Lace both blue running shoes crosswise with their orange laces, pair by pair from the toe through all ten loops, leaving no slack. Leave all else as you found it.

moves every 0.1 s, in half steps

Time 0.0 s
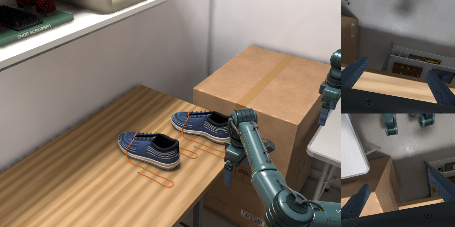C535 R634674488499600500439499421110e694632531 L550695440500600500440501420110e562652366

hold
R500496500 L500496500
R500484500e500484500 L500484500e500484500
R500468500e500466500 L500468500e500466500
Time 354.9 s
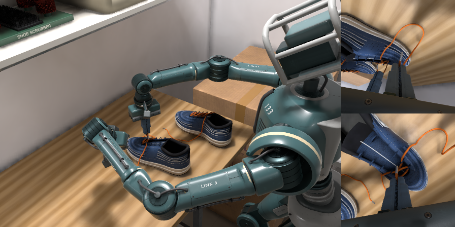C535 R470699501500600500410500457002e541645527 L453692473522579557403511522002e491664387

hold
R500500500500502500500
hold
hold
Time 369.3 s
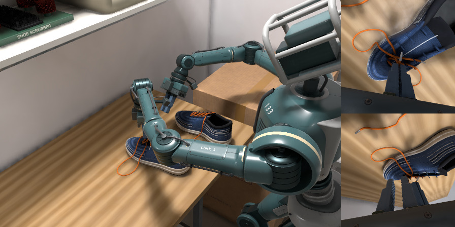C535 R487691526458579456562490422014e582650572 L471702499499600500504500400002e494655427

L502510502
L502506500
L507502497
L509502496
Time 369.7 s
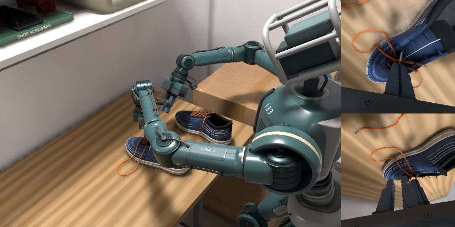C535 R487691526458579456562490422014e582650572 L472703499498600501505501400002e494656427

L509502498
L506502499
L504502501
L502502500500498502500
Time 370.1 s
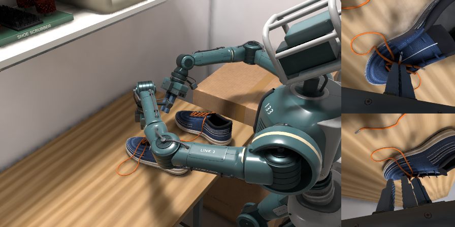C535 R487691526458579456562490422014e582650572 L474704499498600500505501400002e494657426

L500502500498490512500
L499502496494482521500
L499502496493478525500
L499502496493476525500
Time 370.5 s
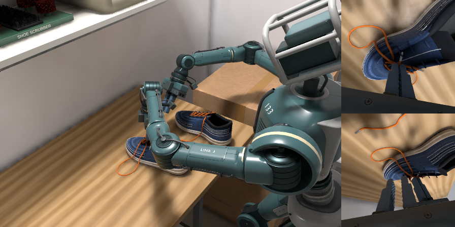C535 R487691526458579456562490422014e582650572 L474704498486599496516499401002e494657426

L501502496493476525500
L503502496493476527500
L505504497495476528500
L505504497495478526500
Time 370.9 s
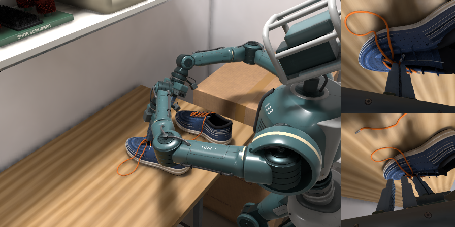C535 R487691526458579456562490422014e582650572 L474705497468594488534500406002e495657428

L506502499495488513500
L508500499498496502500e501492504
L508500501504498491500
R500500500 L506502501510496481500
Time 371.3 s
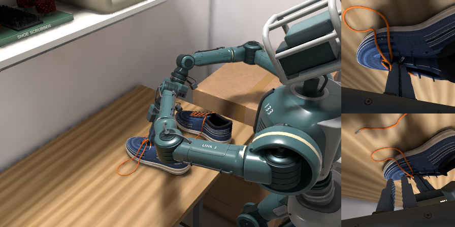C535 R487691526458579456562490422014e582651572 L476705497466593485540500408002e496656430

L504504499513494476500
L504504499511494476500
L502502500507498483500
hold
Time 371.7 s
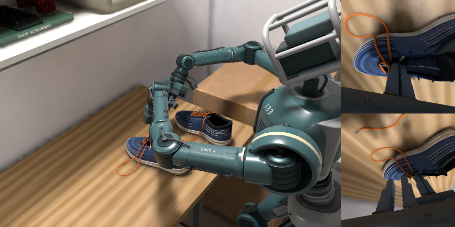C535 R487691526458579456562490422014e582651572 L476706497481598491543500410002e495658427

hold
hold
hold
L500500500500500500510
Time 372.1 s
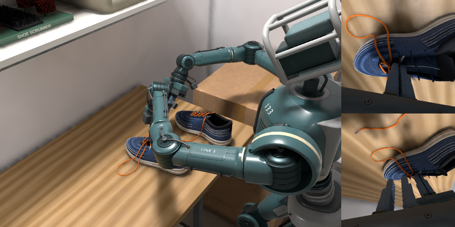C535 R487691526458579456562490422014e582651572 L476706497482598492543500410002e495658427

L500500500500500500507
hold
L500500500500500500497
hold
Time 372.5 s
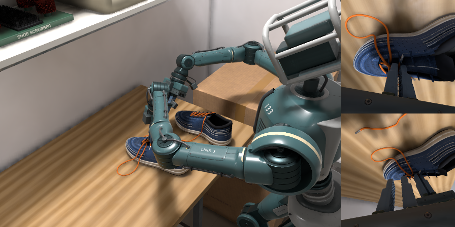C535 R487691526458579456562490422014e582651572 L476706497482598492543500410003e495658427

L500500500500500500505
L500496500
L498486500500502502500
L496480499497510508500
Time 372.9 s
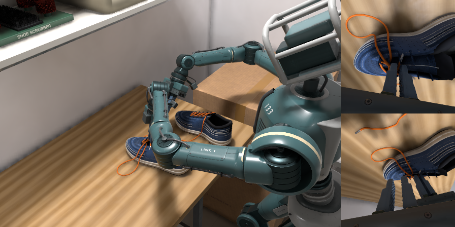C535 R487691526458579456562490422014e582651572 L476705497481598492542500409007e495658427

L490482500493518517500
L488490500493518517504
L494496501497510508500
L498498500
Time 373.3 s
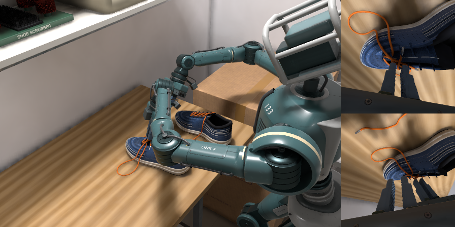C535 R487691526458579456562490422014e582651572 L475702497471595490532500405011e494655427

hold
hold
hold
L494508497497498508503
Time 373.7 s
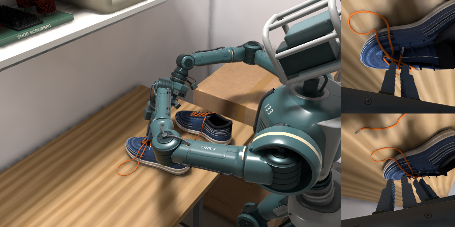C535 R487691526458579456562490422014e582651572 L474702497471595490533500405011e494655427

L489514494495498513500
L493516495496498511500
L498514498497498504495
hold
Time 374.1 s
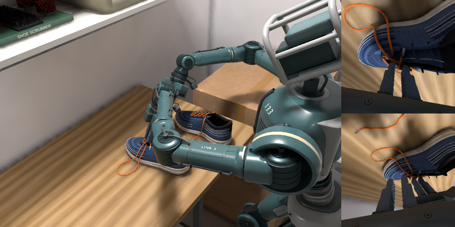C535 R487691526458579456562490422014e582650572 L473705496465593487534500406009e495656428

L500506498500500500500
hold
L500500500500500500495
hold
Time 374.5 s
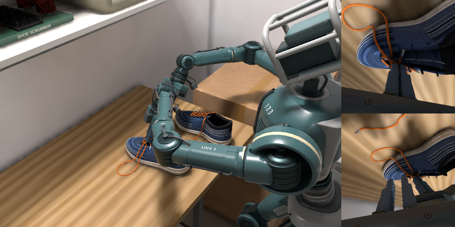C535 R487691526458579456562490422014e582651572 L473705496465593487534500406002e495657428

hold
hold
L500498500
L502496500500496500500
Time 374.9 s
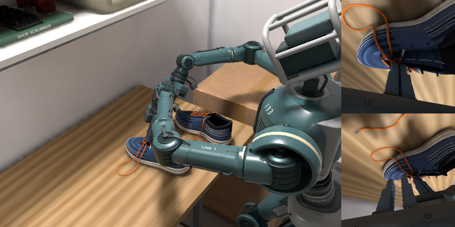C535 R487691526458579456562490422014e582651572 L473705496465593487534500406002e495657428

L506496501500494498500
L511498504503494496500
L515500505503496494500
L515502505503496494500
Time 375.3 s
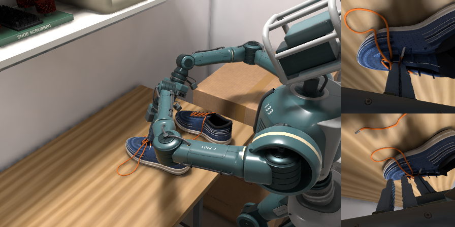C535 R487691526458579456562490422014e582651572 L476705497468594487538500407002e495657429

L511502504501496494500
hold
L502500500500500500510
L502500500500500500507
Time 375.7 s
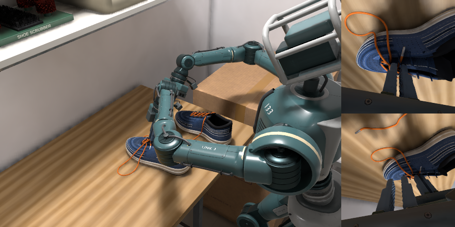C535 R487691526458579456562490422014e582651572 L477705498470594487539500408011e495657429

hold
L500500500
L500494500
L498486500
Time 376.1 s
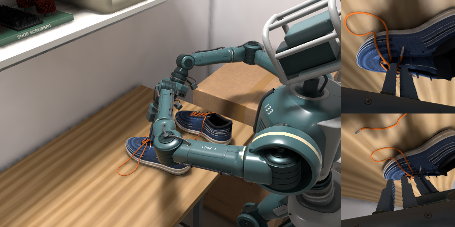C535 R487691526458579456562490422014e582651572 L477704497470595487539500408008e495657429

L494484499502506500500
L488490498502514498500
L488494498501516496503
hold
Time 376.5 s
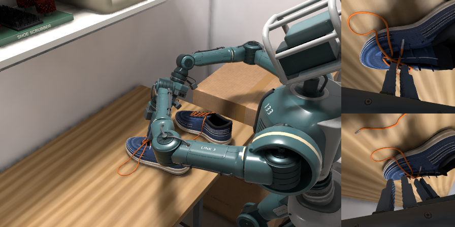C535 R487691526458579456562490422014e582651572 L475702497471595490531500405011e494656427

hold
hold
L498500500
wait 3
L498492500504518501540e491490482
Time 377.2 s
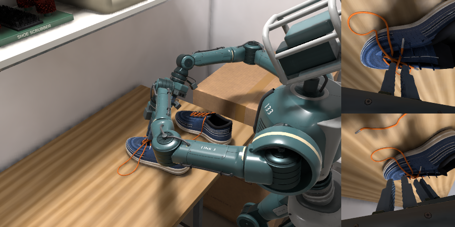C535 R487691526458579456562490422014e582651572 L475702497471595490531500405011e494656427

L496484497508538499540
L493488495511554498540
L491498494513566496537
L493502493513572496500
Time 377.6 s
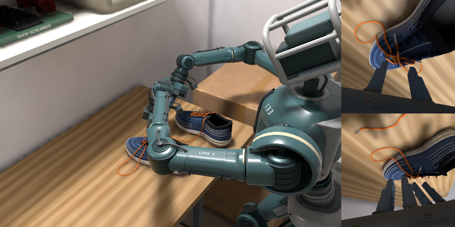C535 R487691526458579456562490422014e582651572 L474700496471595508494507400043e491655416

L495500493514572499500
L495502493514572499500e492510435
R500500500500498500540 L496502491513574496500
R499502494501496496540 L498502491513574496500
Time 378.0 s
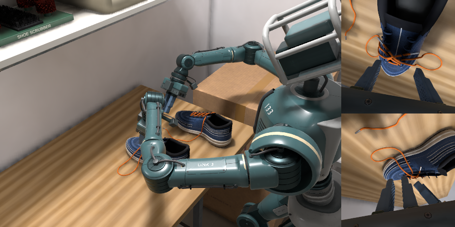C535 R487691526458579456563490423019e582651572 L473700495484594531444518419062e489658403

R497506485499494492540 L500502490511572494500
R494512468499486482534e457494478 L501502486508572489500
R492518454497480473500e436494464 L501502484506574487500
R491518448497476471500 L503502484505574487500
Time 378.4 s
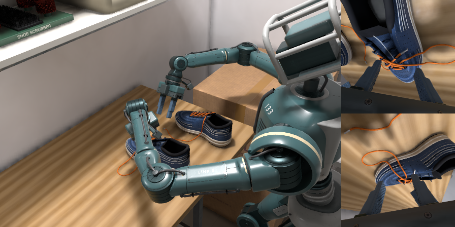C535 R486693519473583451568481429055e573650567 L473700492510591540412527460062e489661398

R491518450498476469500 L503500484505574487500
R493518452498478469500 L503500482505574487500
R492516454497480473500 L502500480505572487500
R493516462498484479500 L502500480505570487500
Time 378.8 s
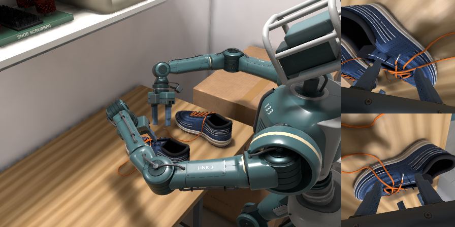C535 R484697509500585447573463442062e557651554 L473700488539587530408537511062e490661407

R495514475499488486500 L501502482504564489500
R497514485 L504510491503544492500
R497512493 L504516499500522498500
R498508498 L502512500500508500500
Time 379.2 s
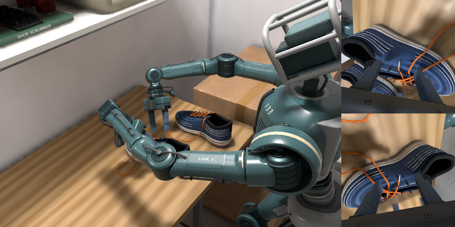C535 R483700505509584447573458446062e552652548 L473702486552584517419542541062e492659417

hold
hold
hold
R500500500500500500460 L500502500500500500460
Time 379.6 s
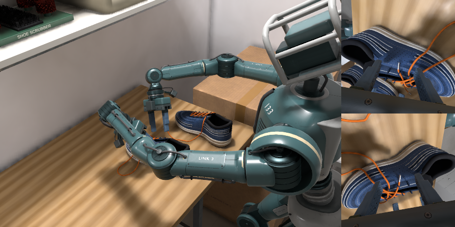C535 R483700505509584447573458446062e552653548 L473702486552584516419542542062e492660418

R502504498500498500460 L500504500500500500460
R503506494500498500460 L500504500500500500460
R503508492 L502504498500500502465
R503508494 L502506498
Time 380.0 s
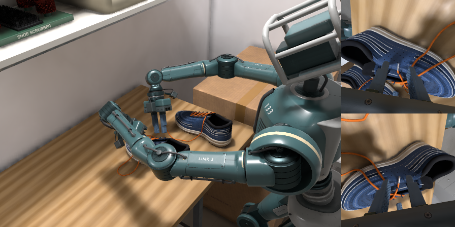C535 R484702504509584447574458447026e552653548 L474703486551584516419541542030e492660417

R503508494500498500500 L502506498500500500500
R503508494 L502506500
R501510492 L502506498
R501512492 L502506498
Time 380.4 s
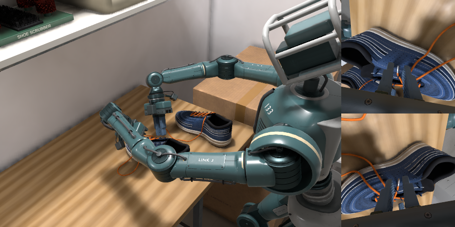C535 R484704502509584447574458447018e552654548 L474705485552584516419541542018e492661417

R502514490 L502508500
R504516491 L504508501
R501512494 L504504501500502500500
R500506498500500500492 L500500500500500500492
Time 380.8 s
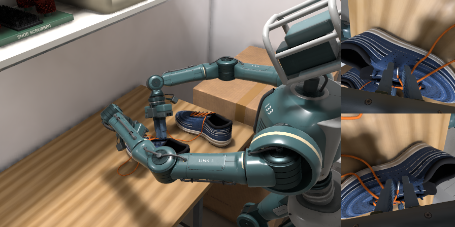C535 R485706501509584447574459447017e552656547 L475706486552584516420541543018e492662416

R500506498501510494500 L498500500494490499500
R498504498505520487500 L498500500487478495500
R498504498503524482500 L500502500485474495500
R498504498503524484500 L502502502487476495500
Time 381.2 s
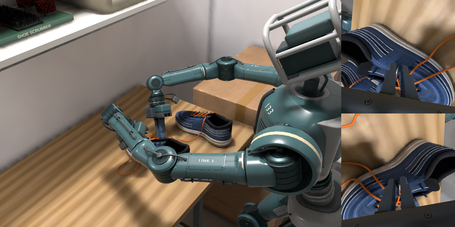C535 R484706501510584447562453437009e552656547 L475706486551584516416547527009e492662417

R498504498502516490500 L500502500490486498500
R498502498501506496491 L500502500496496499491
hold
hold
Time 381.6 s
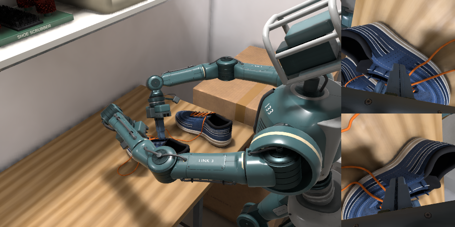C535 R484706501510584447558452434003e552656547 L475706486551584516415548522000e492662417

hold
L502502500
hold
hold
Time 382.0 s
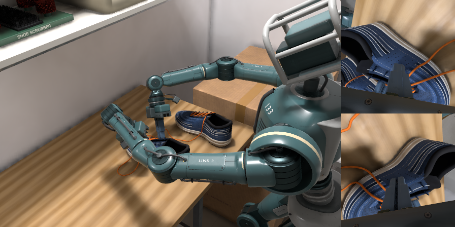C535 R484706501510584447558452434003e552656547 L475706486551584516415548522000e492662417

hold
hold
hold
hold
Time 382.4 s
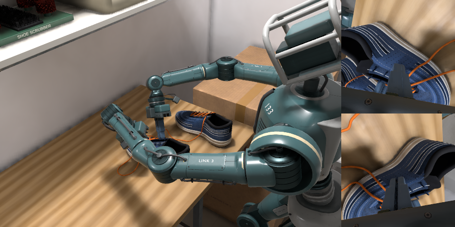C535 R484706501510584447558452434003e552656547 L475706486551584516415548522000e492662417

L498500500500500500519
hold
hold
hold
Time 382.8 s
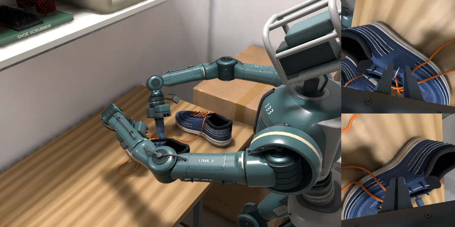C535 R484706501510584447558452434003e552656547 L475706486551584516415548522019e492662417

L500498500
hold
hold
hold
L500502500502502500500
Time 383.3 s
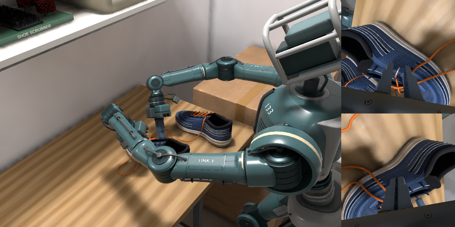C535 R484706501510584447558452434003e552656547 L475706486551584516415548522019e492662417

L500506500504504501500
L502506500504508501500
L502506500506508501500
L502504500504506499500
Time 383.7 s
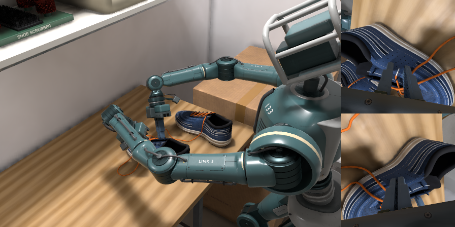C535 R484706501510584447558452434003e552656547 L475707486552584517416546528019e492663416

hold
L502502500500502500500
hold
hold
hold
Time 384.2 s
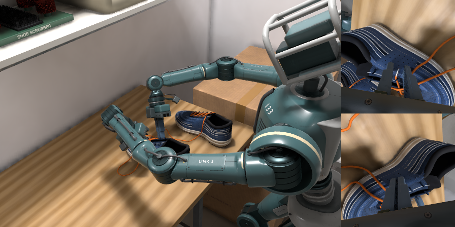C535 R484706501510584447558452434003e552656547 L475707486552584516416546529019e492663417

L502502500500498500491
L502502500498494500500
L500502500496494499500
L500504502
